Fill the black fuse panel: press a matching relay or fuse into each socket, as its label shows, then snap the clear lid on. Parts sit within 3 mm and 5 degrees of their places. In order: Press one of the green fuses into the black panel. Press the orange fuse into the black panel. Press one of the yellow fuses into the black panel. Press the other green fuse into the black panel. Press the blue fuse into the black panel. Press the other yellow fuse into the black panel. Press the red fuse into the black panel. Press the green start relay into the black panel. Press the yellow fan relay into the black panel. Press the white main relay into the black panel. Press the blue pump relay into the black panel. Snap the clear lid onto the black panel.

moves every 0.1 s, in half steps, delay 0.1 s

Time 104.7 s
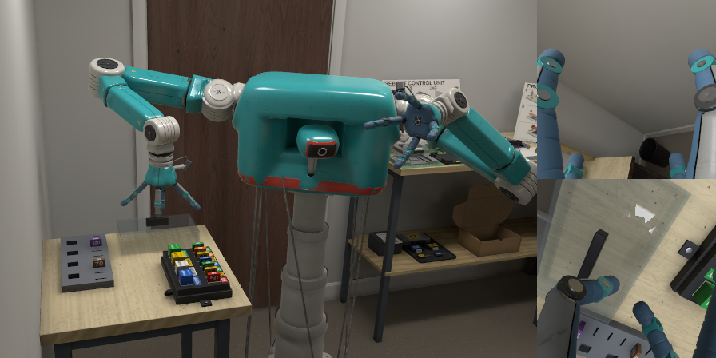C519 R433647606497600502507502400022t500482623i596500608m500518623r405500610e389571654 L569570539434511425426505567126t500573623i573500623m500427623r427500623e659610591

R490500520501488499500
R491500519500488500500
R493500520499488499500
R491502522499488499500e505486524
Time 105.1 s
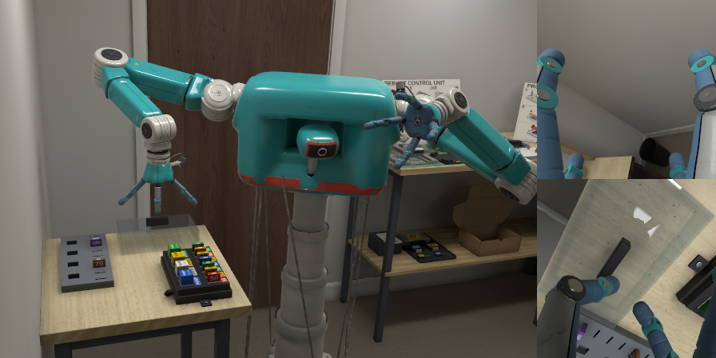C519 R431647610498600501517502402022t500482623i596500608m500518623r405500610e390565661 L569570539434511425426505567126t500573623i573500623m500427623r427500623e659610591

R490506523500480497500e507484525
R490510526498470496500e514468518
R494508519500476497500e509468511
R498502509e504486501
